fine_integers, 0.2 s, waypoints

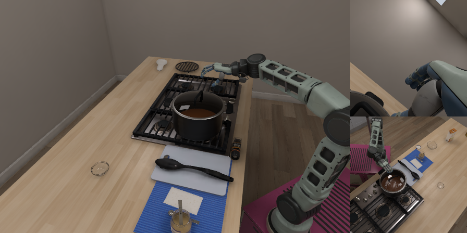R 415 -575 329, 47 -42 -78, 57 -54 63, 54, tips 12 6 105, 18 72 106, 4 72 105, -11 73 102, -23 73 92. Camera 984 215 823, -36 -72 -59, -89 46 -3
41543,-57537,32880,22956,9981,3711,5404,1242,551,10478,1764,7210,10597,352,7222,10547,-1084,7255,10239,-2281,7332,9173

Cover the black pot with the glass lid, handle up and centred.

40402,-56587,36780,22955,9978,3722,6346,1240,22,10480,1764,7831,10601,352,7838,10550,-1084,7873,10243,-2302,7939,9019
